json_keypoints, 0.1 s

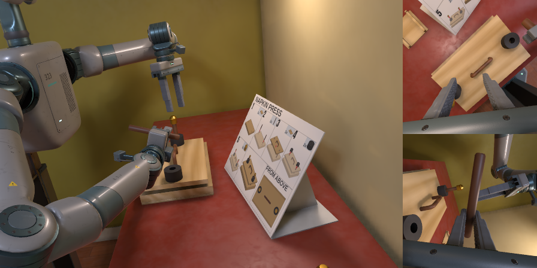R 433 -35 220, 15 99 -3, 34 -2 94, 16. L 458 147 255, 5 -9 -100, -56 -83 5, 59. Base. Camera 557 -965 565, -2 93 -36, 99 -3 -14
{"right": {"points": [414.9, -153.5, 224.0, 426.5, -34.5, 203.1, 439.0, -35.3, 237.4]}, "left": {"points": [452.3, 158.1, 374.2, 435.7, 115.0, 256.6, 479.9, 179.9, 252.9]}, "base": [0.0, 0.0, 0.000]}

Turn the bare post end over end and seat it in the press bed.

{"right": {"points": [415.8, -153.6, 220.0, 428.3, -34.7, 205.7, 437.8, -35.2, 223.6]}, "left": {"points": [445.5, 145.5, 370.2, 427.6, 99.7, 253.9, 482.6, 155.7, 249.9]}, "base": [0.1, -0.1, 0.000]}
